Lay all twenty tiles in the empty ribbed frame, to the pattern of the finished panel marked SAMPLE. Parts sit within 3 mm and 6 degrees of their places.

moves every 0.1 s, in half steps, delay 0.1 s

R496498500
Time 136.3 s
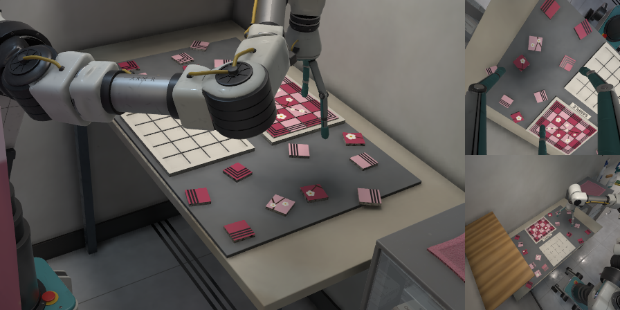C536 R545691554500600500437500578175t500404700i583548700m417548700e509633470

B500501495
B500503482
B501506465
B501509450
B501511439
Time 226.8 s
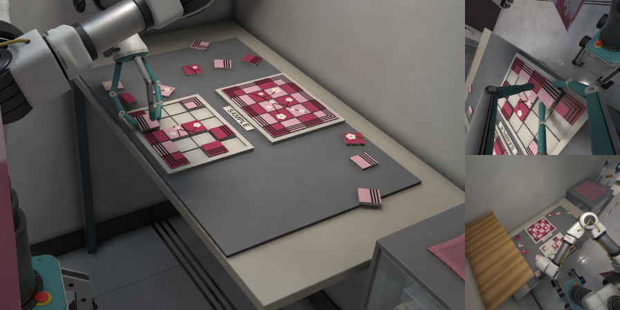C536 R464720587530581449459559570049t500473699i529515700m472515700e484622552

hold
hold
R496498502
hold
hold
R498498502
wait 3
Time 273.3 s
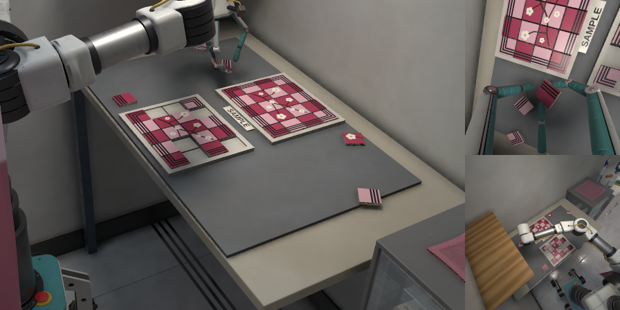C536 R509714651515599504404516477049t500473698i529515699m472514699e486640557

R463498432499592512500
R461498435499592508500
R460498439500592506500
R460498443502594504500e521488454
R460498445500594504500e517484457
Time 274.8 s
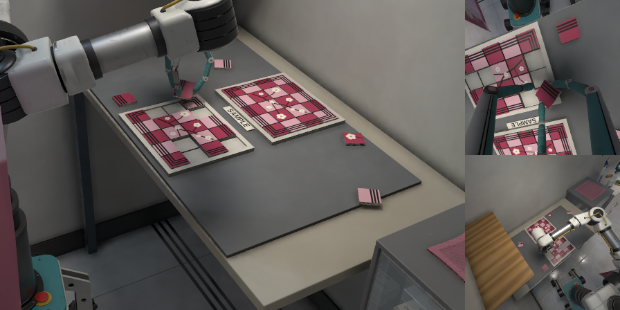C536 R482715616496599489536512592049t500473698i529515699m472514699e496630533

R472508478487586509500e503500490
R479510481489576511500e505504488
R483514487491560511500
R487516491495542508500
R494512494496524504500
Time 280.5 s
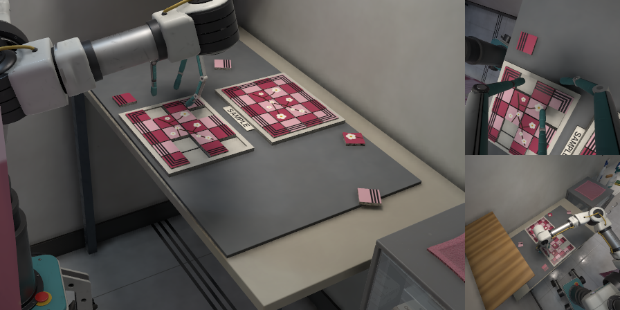C536 R478718618476597492591525533088t500450699i544525699m457525699e496631532

R545490597498586506500e481504549
R547494599500590506500
R547496599502590506500
R547498599502590504500
R547498599504590504500e477506548
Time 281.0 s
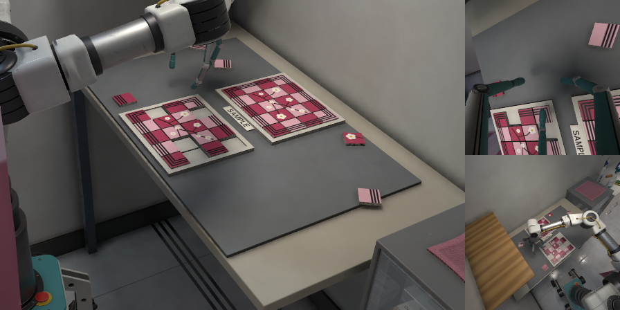C536 R488717641471595510590530468088t500450699i544525699m457525699e492632543

R547498597504590502500e473502548
R547498597506590502500e471500548
R547500595506590502500e468504554
R547504595506588502500e460508561
R544510589506584502500e456514563
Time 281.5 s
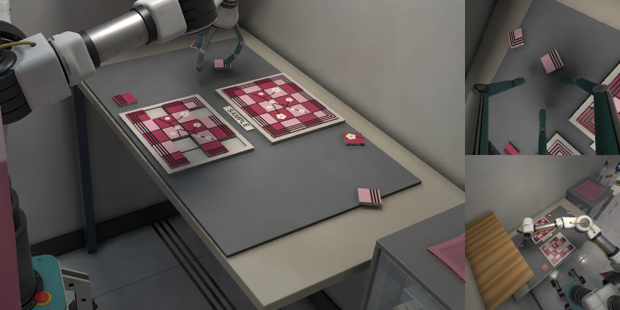C536 R500717664483594529547534418088t500450699i544525699m457525699e486632555

R538516580506574500500e454520563
R526524558504558500500
R519528539504538498500
R509520519502520498500
R503508508502508498500
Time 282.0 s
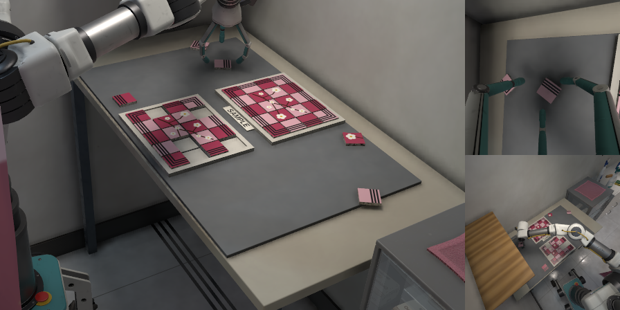C536 R508722679498593537504537407088t500450699i544525699m457525699e477636567

hold
hold
R498498498500500500500
hold
hold
R496514496t500503500i497499500m502499500
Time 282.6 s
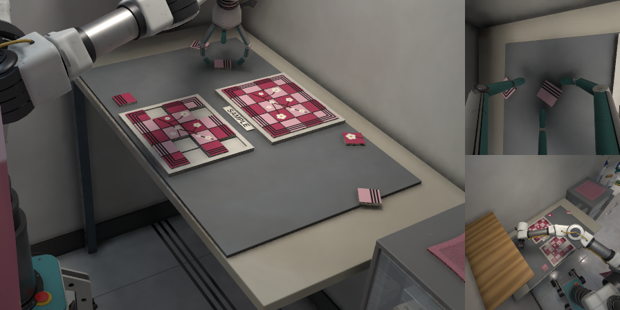C536 R509722680499593537503537407088t500450699i544525699m457525699e476637568

R494528496t500508500i493496500m507496500
R494526496t500512500i489494500m510494500
R496512498t500512500i490494500m510494500
Rt500512500i490494500m511495500
Rt500510500i490495500m511495500
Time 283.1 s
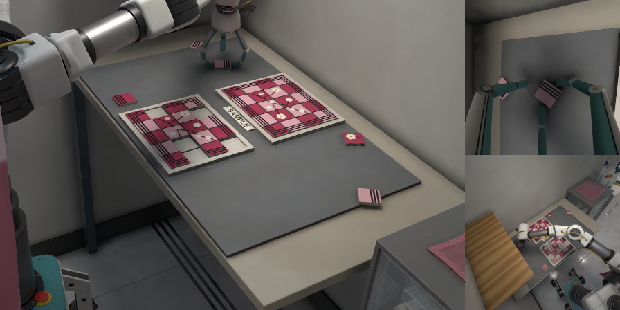C536 R508726680499593537503537407066t500462700i534519699m464520699e477638568

Rt500505500i496498500m509496500
R496498498t500501500i499500500m501501500
R494480496500496500500t500503499i494498499m505498499
R489460487498488498500i494498499
R473436462494468498500t500504499i493497499m506498499
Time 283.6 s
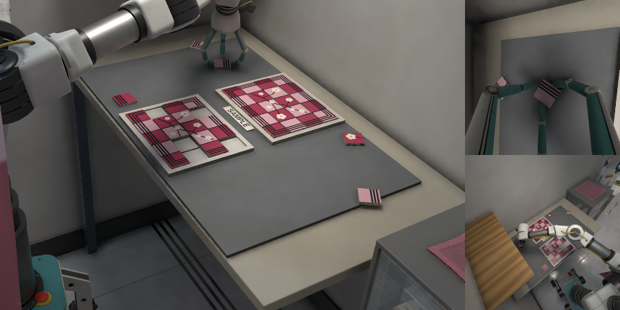C536 R508726679499593537503537407050t500472699i529516699m471516699e477638568

R457428435490444497500t500502500i494498499m506498499e525452454
R442442412488424497500e532456444
R433464398486412495500e532466444
R426484393483406493500
R426494391485406491500
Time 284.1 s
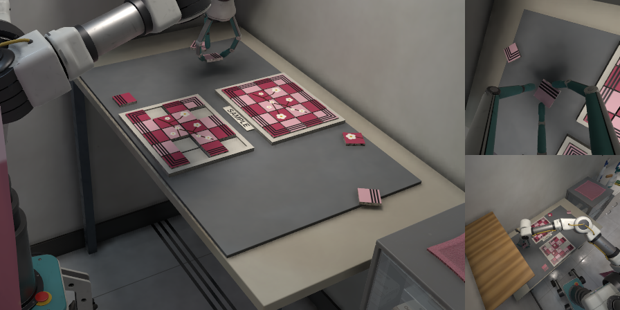C536 R498714664488595527544530415047t500475699i528514699m471515699e483628557

R424498389487406489500
R426498387489406487500e522474444
R426500385491406485500
R428500385493406482500
R428502383495406482500
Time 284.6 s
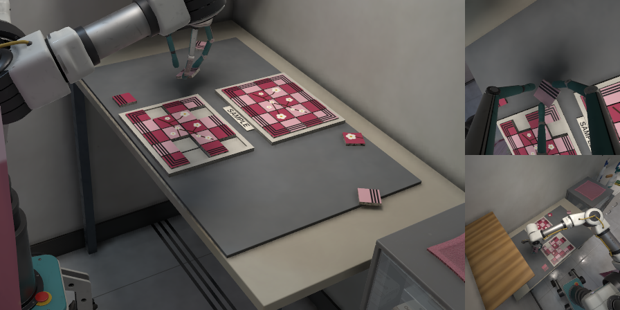C536 R483714640484598509590518459047t500475699i528514699m471515699e489621543

R430504383497408484500e515472433
R434510388499414486500
R443518400501422488500
R457526425501440490500
R470528448502460494500
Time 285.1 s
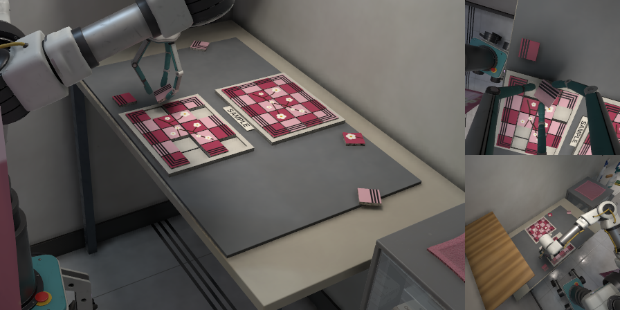C536 R468716611497600500594503534047t500475699i528514699m471515699e493615527

R482520475500480498500
hold
hold
hold
R498498500
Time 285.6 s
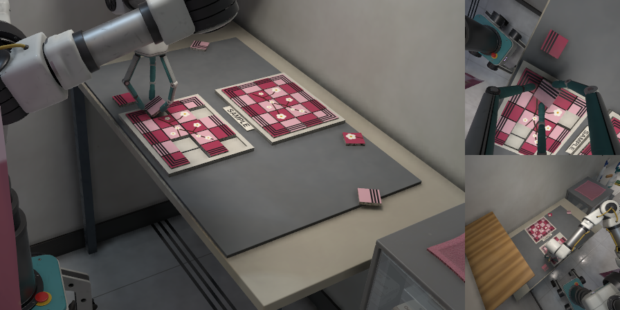C536 R464720604500600500586500551047t500475699i528514699m471515699e494616523

hold
R498502502
R498508504498500498500
R498514504
R500516504
R498514502
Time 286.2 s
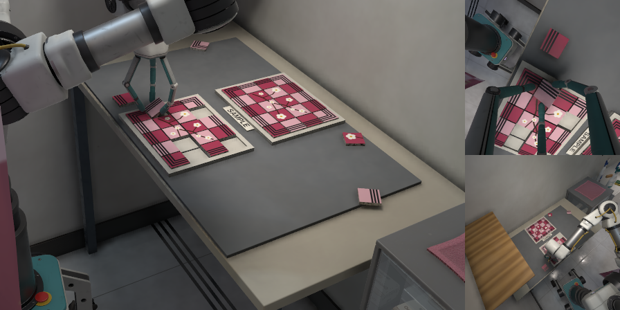C536 R464722605500600499586500551047t500475699i528514699m471515699e494617525

R498512500
R496508500
hold
hold
hold
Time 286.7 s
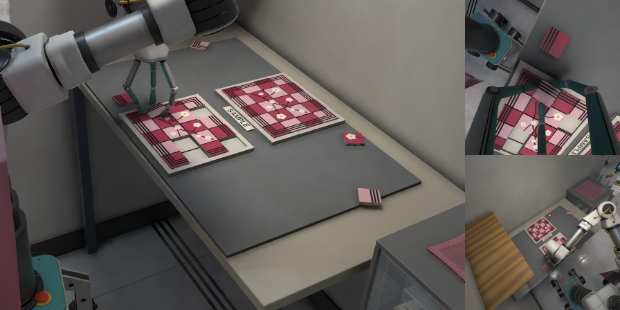C536 R464724605500600499586500551047t500475699i528515699m471515699e494618525

Rt500499500m506499499
R496498498t500494501i500501500m501502500
R496496498t500483501i509506500m492507500
R496492500t500477501i514510500m486509500
R496482506495500508500t500482500i513508500m487508500
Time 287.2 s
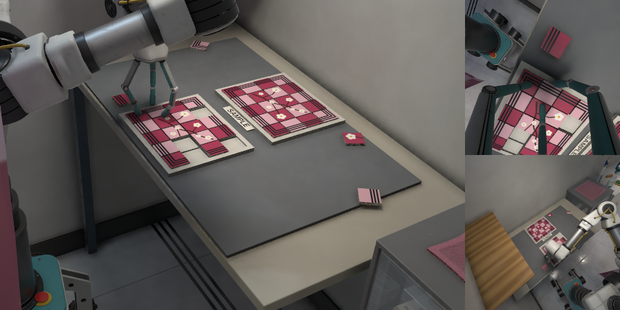C536 R464724605500600499586500551056t500467700i531517700m469518699e494618525

R495474512487500521500m493504500
R492472523479500538500
R488472531469500550500
R483478539464498561500
R477482546461498567500
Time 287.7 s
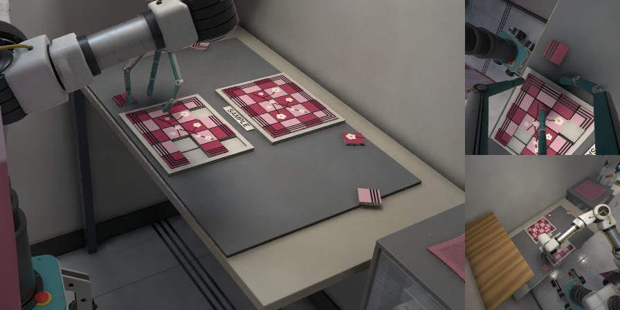C536 R462719607481597488584523549088t500449700i543525700m457525699e495623530

R469490550461498569500e472604616
R462498555461498567500
R452510561466498557500
R446520560473498546500
R453526547482500527500
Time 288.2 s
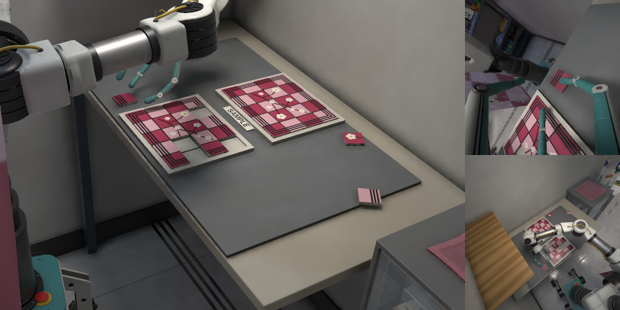C536 R452716617437568461558574536088t500449700i543525700m457525700e488647555

R466526530491500513500
R483518513
hold
R498502500
hold
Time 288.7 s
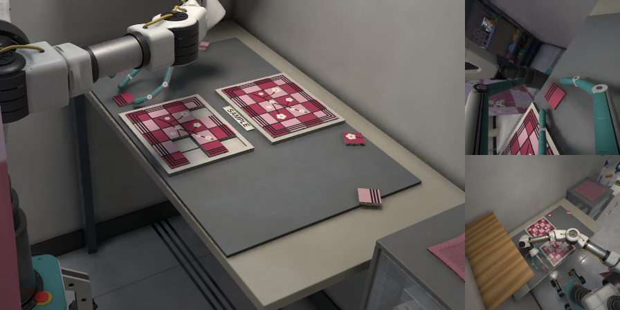C536 R445720623430556456547583529088t500449700i543525700m457525700e479657567

hold
R498498498
hold
R498508498t500506500i495497500m505497500
R496528498t500511500i490495500m510494500
R496534498500502500500t500512500i489494500m510494500
R496524498t500512500i489494500m510494500
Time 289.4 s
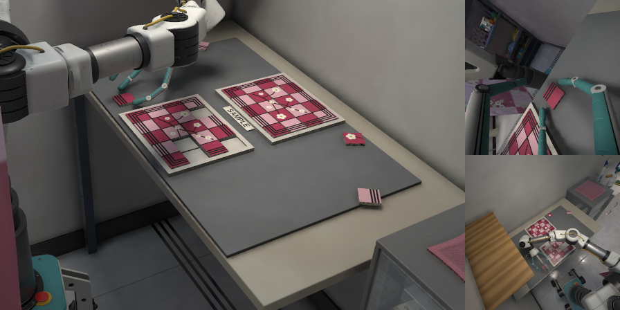C536 R445722623430556456548583529076t500456700i538522700m462522700e479658567

Rt500512500i490494500m510494500e496500504
Rt500504499i495498499m505498499
R498498500t500502499i495498499m505498499
hold
R500486496
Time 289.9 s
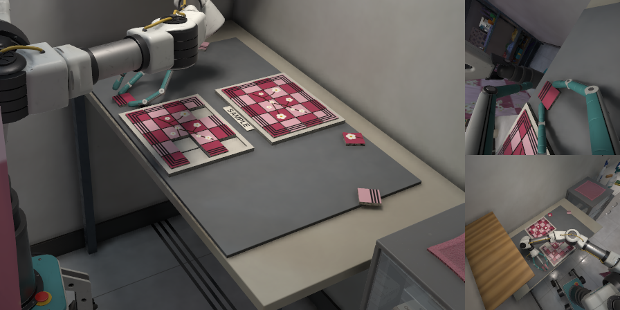C536 R444725623429556457548583529052t500469699i529515699m471515699e479659567

R503468488
R512448467505494492500
R524434434515484481500
R532434412526472466500e565392401
R533446403539458455500
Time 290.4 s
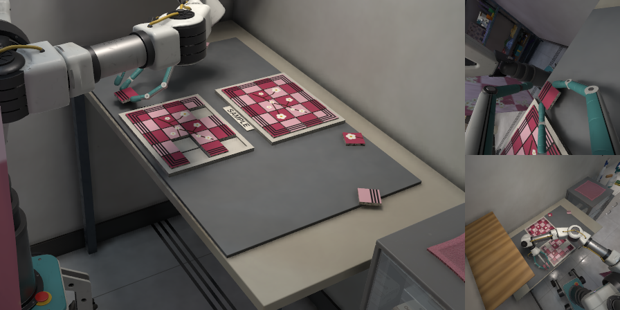C536 R447718618434561456550579534051t500470699i529515699m471515699e484652560

R532466412547446451500
R531482424551436454500
R534492438552428462500
R537498449548422473500e527468402
R543500461543418483500e524484408
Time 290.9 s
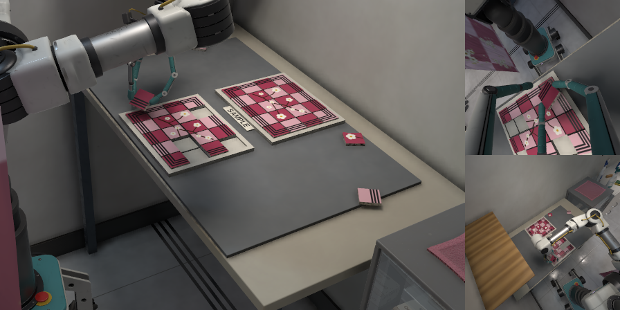C536 R458713600478591466548541578051t500470699i529515699m471515699e495630536

R548500473535412492500e522502416
R551500484526408496500
R554500494516406499500
R554500502510404501500
R553500510504404500500
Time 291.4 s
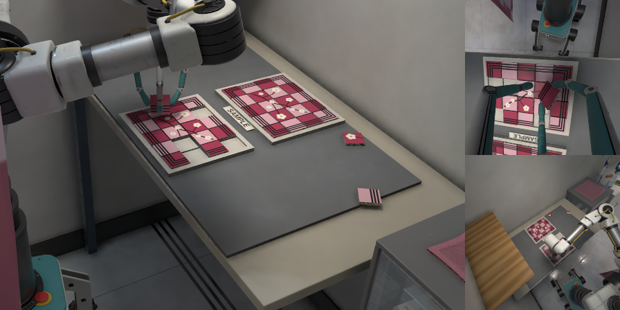C536 R471714595501599486486514598051t500470699i529515699m471515699e499630519

R551502516502404500500e507522485
R550502521500404498500e504514494
R548502525498402496500
R544502527495402492500
R538502529493404486500
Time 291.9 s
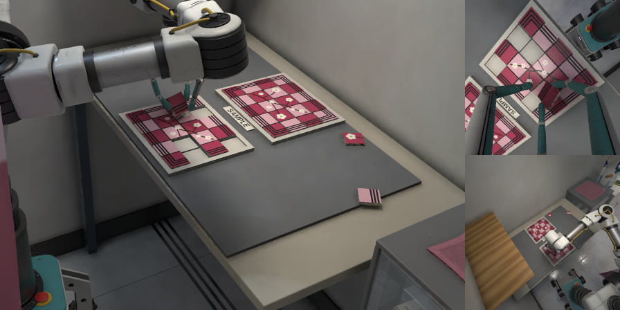C536 R484714598510599493422512562051t500470699i529515699m471515699e501634516

R532502530495406480500
R526504528496408472500e500498500
R522506525500410464500e501494488
R517508521505416458500
R513510515511426455500
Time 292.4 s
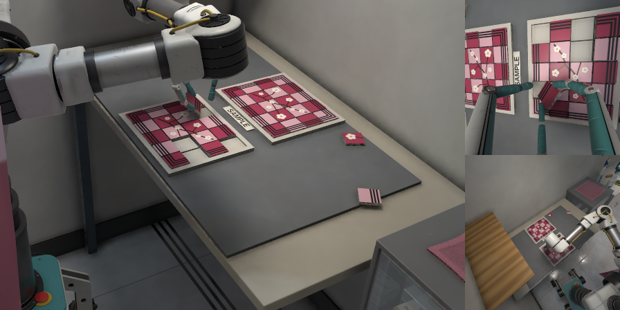C536 R494716605529596502404529494051t500470699i529515699m471515699e501635517

R509512509513440461500
R504512506512456469500
R502510504509472481500
R498506502505486490500
hold
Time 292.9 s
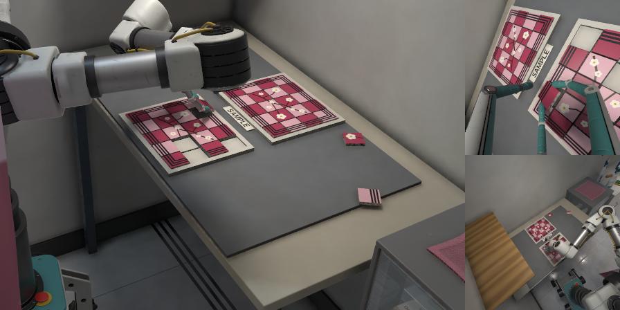C536 R497718609548584527427554459051t500470699i529515699m471515699e502638510

hold
hold
hold
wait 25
R498504504
R498510504
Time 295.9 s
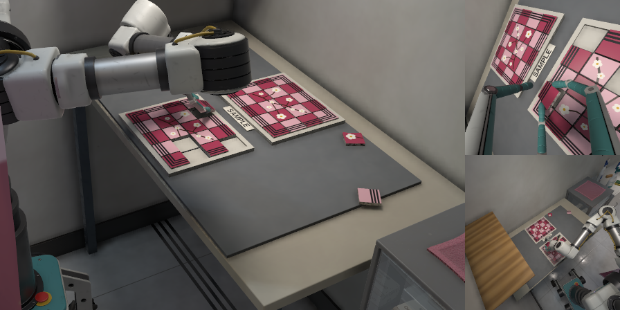C536 R498718609548583528429556458051t500470699i529515699m471515699e502639509

R496516504
R498516502
R500512502500502500500
R502506504
hold
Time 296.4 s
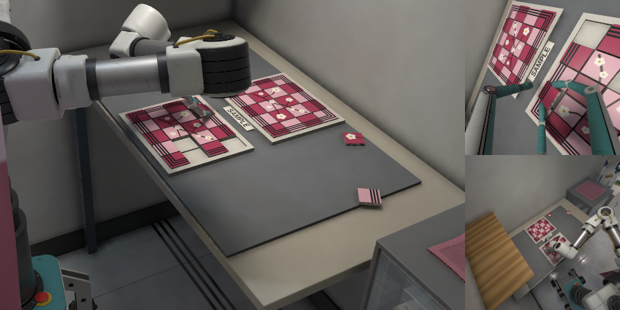C536 R498721610548583528429556458051t500470699i529515699m471515699e503641510

hold
R500498502
hold
hold
hold
hold
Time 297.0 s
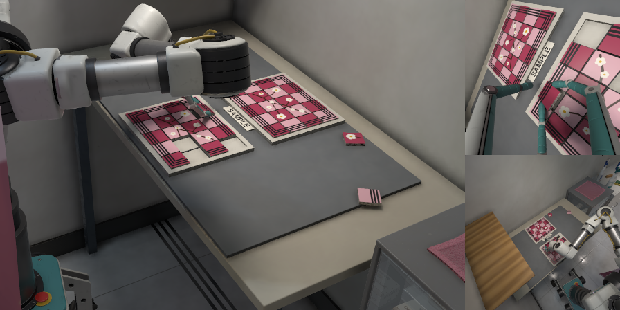C536 R498722610548583528428556459051t500470699i529515699m471515699e503641510

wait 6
Ri496499499m504499499
R500500502t500497501i499501500m501501500
R500498502t500493501i503503500m497503500
R500492506500498500500t500493500i504504500m496504500
R497480518500496498500i505503500m496503500
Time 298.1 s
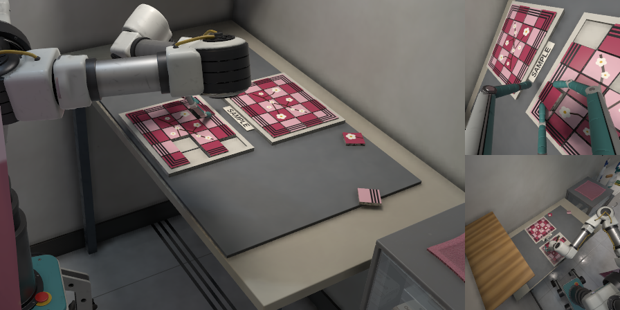C536 R498722610549583528428556459058t500464700i530517699m469517699e503641510

R495470538502490498500t500498500i503502500
R491468573504482494500m499500500
R491474603505474492500
R489484627505468492500
R489492637507466491500e487508573
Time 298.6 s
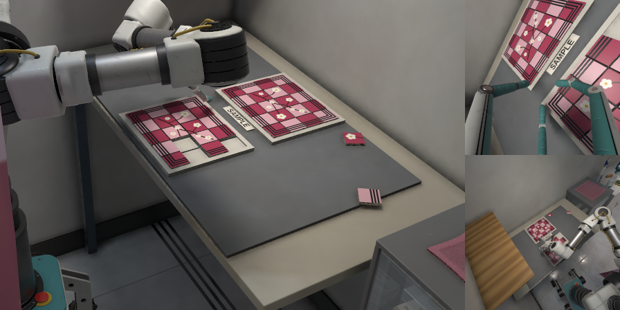C536 R498716622548581534434559453065t500461699i534519699m466519699e502639517

R490496641509464491500
R490498641511464491500
R490498641511464491500
R490500641511464491500
R490500641511464491500
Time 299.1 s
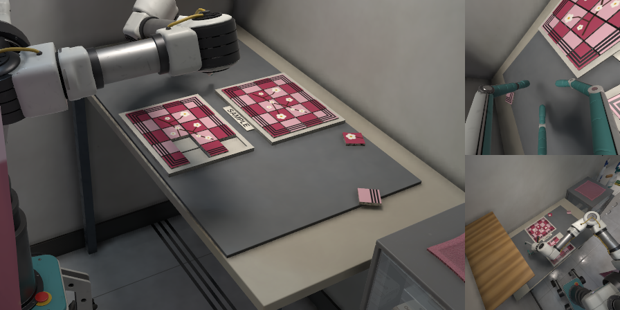C536 R495715655541576551453566441065t500461700i534519699m466519699e498642534

R492500641512464493500
R494500641514464493500
R494504639514464495500
R493512629512466495500
R494520615512470497500
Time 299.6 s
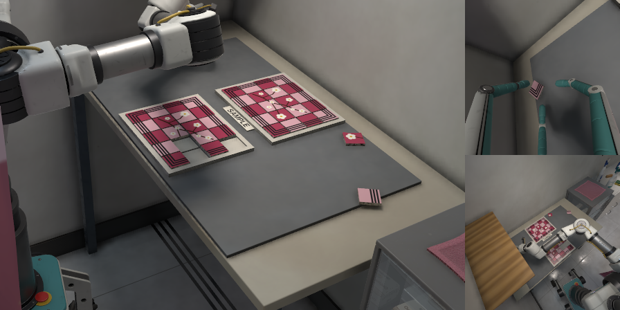C536 R493716691527568568475573436065t500461700i534519699m466519699e491648551

R496528582510478497500
R498530552508486497500
R500522524
hold
R498502502
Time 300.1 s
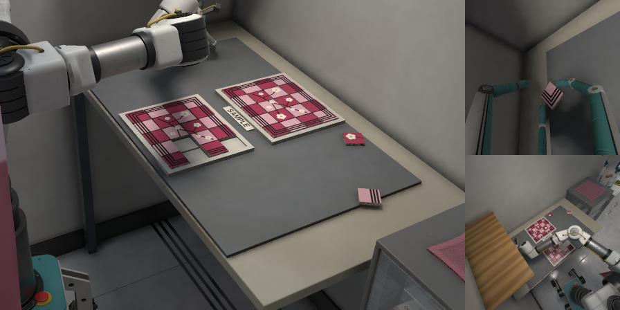C536 R492721706518564574485577438065t500461700i534519699m466519699e484655562

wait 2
R498498498
hold
R498502498
R496510500
R496518500498500500500
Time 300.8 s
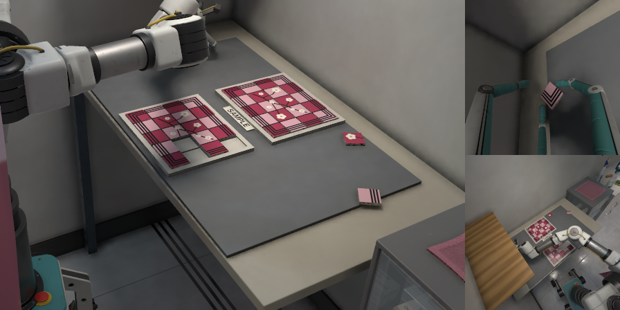C536 R492721706518564575485577438065t500461700i534519699m466519699e483656562

R496518500
R498514500
hold
Ri500501500
Ri500502501
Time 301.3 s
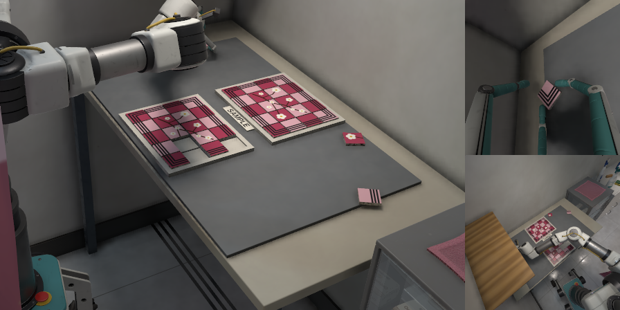C536 R492725706518565574485576437065t500461700i534518699m466519699e483658563

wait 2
Rt500506500i495499501m505498500
R498502500500498502500t500511500i491496500m510495500
Rt500503499i495499499m505498499
Rt500503499i494498499m505497499
Rm505498499
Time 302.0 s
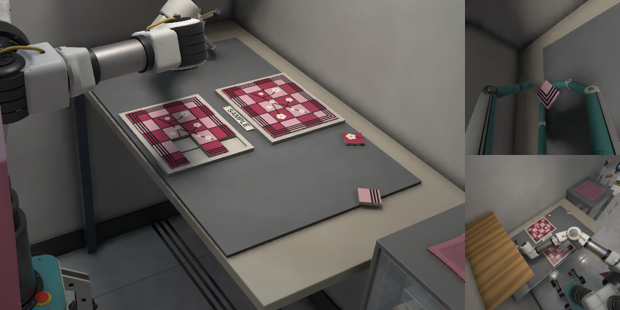C536 R492725706517565574485576437053t500468699i529515699m471516699e483658563

R498494498
R498476494
R501456484
R507436453500504500500
R513430421500508500500
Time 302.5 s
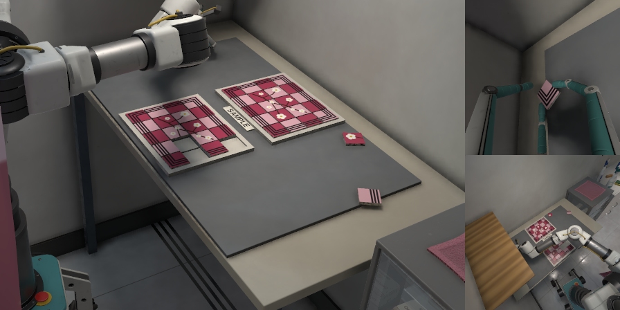C536 R492721705517565574485576437050t500470699i528514699m471515699e484655561

R518444388500518500500
R521466368498528500500
R520484358496542502500
R520492356494554502500
R518496358492570505500
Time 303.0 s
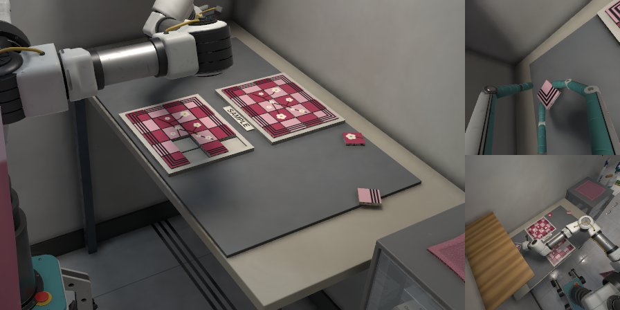C536 R498712677532566568471575441050t500470699i528514699m471515699e495649542

R521498364492582505500
R519498372492590507500e493486515
R518500382492594507500
R517498393492596507500
R517498403493598509500
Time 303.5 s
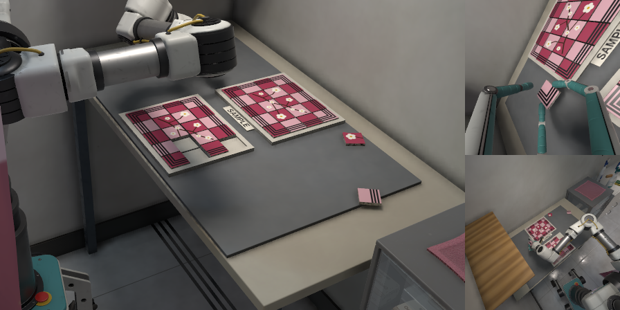C536 R504712648560570539440571464050t500470699i528514699m471515699e497646538

R518498411495598508500e477488548
R516500415497596510500e471448548
R516498419499596508500e465414545
R517496421501596508500e461404541
R517496425503598508500e456406537
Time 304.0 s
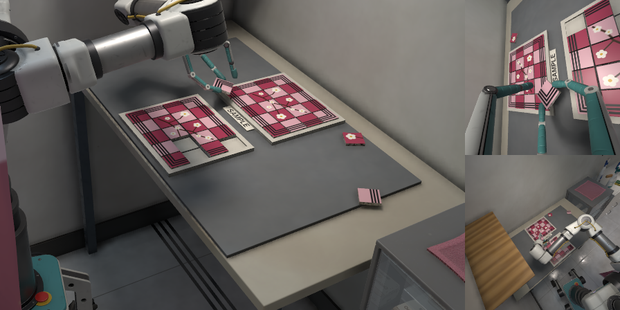C536 R509712621563576483427565520050t500470699i528514699m471515699e492639547

R517496427505598510500e471442522
R517496429505596508500e481466513
R517498431507594508500e494486502
R517496433506594506500e507502487
R515496433508596505500e516508477
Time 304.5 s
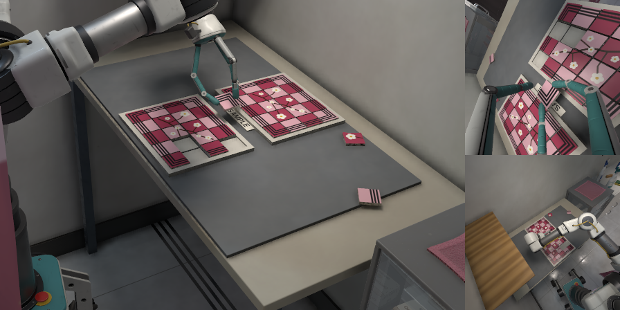C536 R512713602531580449459560569050t500470699i528514699m471515699e486625552

R513498433508594503500e514496473
R513498433508594501500e517492463
R512498435508594499500e524496448
R512500437510594497500e533502434
R512506439510594497500e535502421
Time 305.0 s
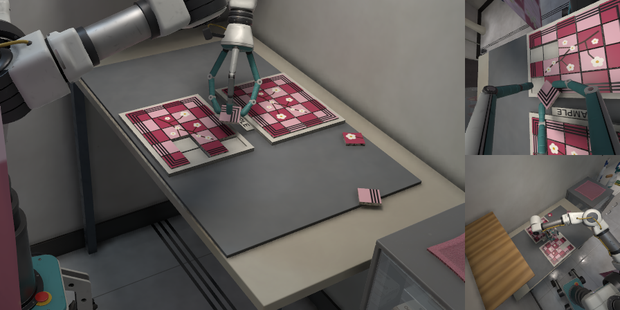C536 R512713587489584447517554582050t500470699i528514699m471515699e490624544

R510506439508594495500
R508510443506588496500
R505514452506580496500
R501518464504562496500
R500518476502544496500
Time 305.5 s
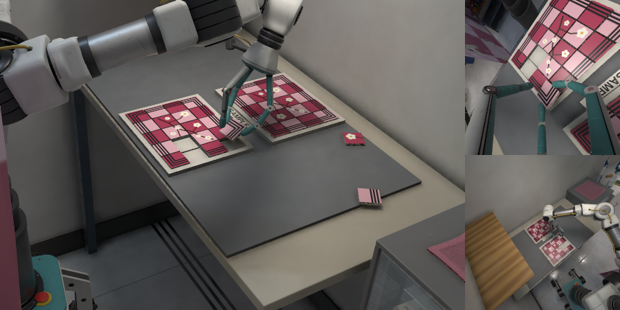C536 R513716577464587468565549558050t500470699i528514699m471515699e497623523

R497514488500524498500
hold
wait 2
R498496502
hold
hold
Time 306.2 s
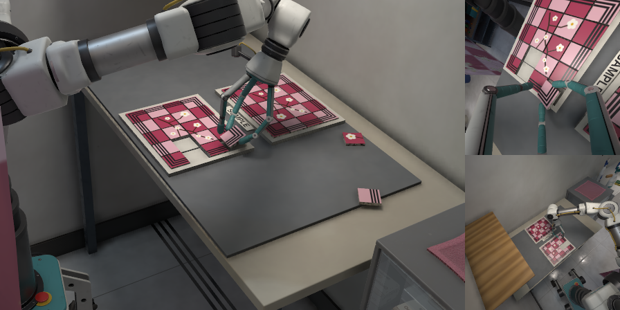C536 R513719574459588476576547544050t500470699i528514699m471515699e498623516

hold
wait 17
R496504502500498500500
R496510504500496500500
R496514506
R496514504
